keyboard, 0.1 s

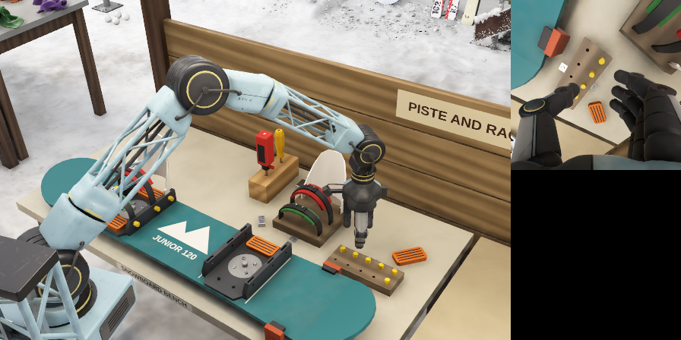R 214 1128 1278, -2 100 -1, 9 2 100, 57, tips 0 -41 176, 30 39 178, 0 39 178, -30 39 178. Base. Camera 1239, -4 58 81, 100 6 0

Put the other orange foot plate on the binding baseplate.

> d26 f5 q3
